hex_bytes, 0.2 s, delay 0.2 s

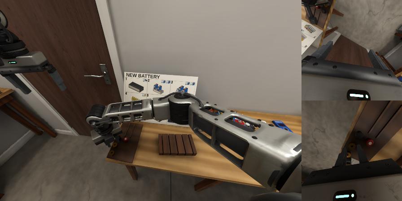R -184 484 227, 0 100 0, 86 0 52, 31. L -393 218 305, 0 100 0, -98 0 -17, 110. Base. Camera 539, 0 67 74, 100 0 0

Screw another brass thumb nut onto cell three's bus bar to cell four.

7FD8048B0800800800B7B800800800800800800000800800800
